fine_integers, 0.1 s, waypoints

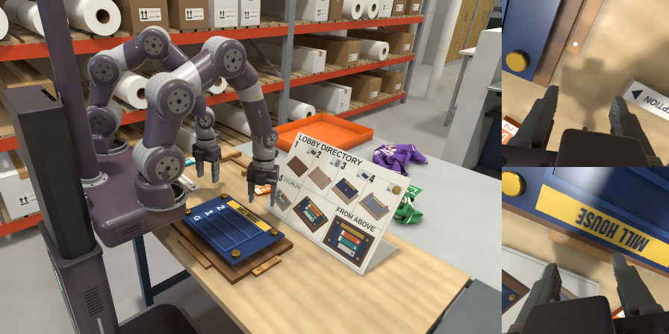R 383 -223 102, 0 -1 -100, -58 81 -1, 60. L 334 16 101, 0 -1 -100, -27 96 -1, 60. Base. Camera -257 -897 714, 58 67 -47, 76 -65 2
38314,-22337,10208,9545,-29885,130,6014,33363,1596,10064,-4315,31107,-227,5993,0,0,0

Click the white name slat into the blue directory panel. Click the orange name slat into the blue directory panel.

40782,-16499,10194,14078,-28059,-7,6014,33197,6607,10001,-8991,30093,-104,5993,-32,54,0
